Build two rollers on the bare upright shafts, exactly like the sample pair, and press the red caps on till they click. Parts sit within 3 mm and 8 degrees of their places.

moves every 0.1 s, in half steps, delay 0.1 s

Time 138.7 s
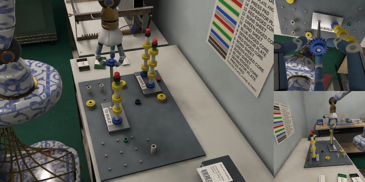C542 R483657467500600500494500400042t500463646i522511646m478511646e410559464

hold
R500512504483502501500
R501528506466502501500
R500542511462500503500
R499554509462500503500
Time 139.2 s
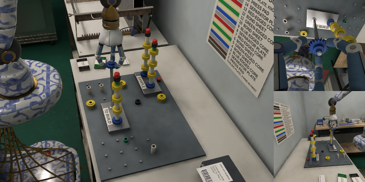C542 R483662468499598481493481402042t500462646i523511646m478511646e414561470

R501560508460500502500
R501562508460498502500
R501562506464498502500
R501562506472500501500
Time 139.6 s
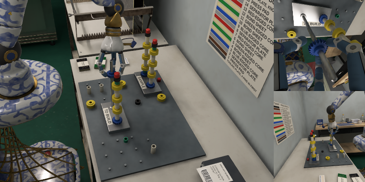C542 R483675467497589454494454411042t500462646i523511646m478512646e424568484

R500566504483500501500
R500570504
R499576503
R499582503
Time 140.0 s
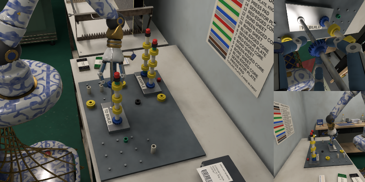C542 R483690468496585448495447415042t500462646i522512646m478512646e432577494

R499582503
R499578503
R500566504
R502552504
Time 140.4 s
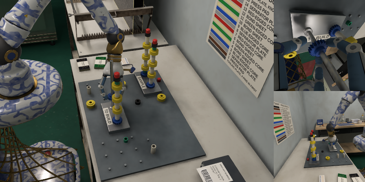C542 R483706468496585447495447415043t500462646i522512646m478512646e439587500

R501534502
R499518503
hold
R499502503
